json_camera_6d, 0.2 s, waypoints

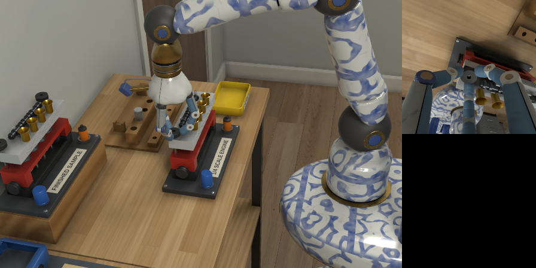R -60 -8 1237, 5 80 60, 41 -56 72, 21, tips 0 -18 146, 16 10 146, -17 10 146. Base. Camera 872, -5 -80 -60
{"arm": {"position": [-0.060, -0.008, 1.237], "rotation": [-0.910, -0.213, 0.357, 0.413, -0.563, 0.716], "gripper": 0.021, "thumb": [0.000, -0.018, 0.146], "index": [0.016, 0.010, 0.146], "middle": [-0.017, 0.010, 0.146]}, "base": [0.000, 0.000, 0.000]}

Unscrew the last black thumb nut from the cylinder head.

{"arm": {"position": [-0.059, -0.009, 1.236], "rotation": [-0.937, -0.172, 0.304, 0.346, -0.577, 0.740], "gripper": 0.007, "thumb": [0.000, -0.004, 0.139], "index": [-0.003, -0.002, 0.135], "middle": [0.003, 0.000, 0.135]}, "base": [0.000, 0.000, 0.000]}
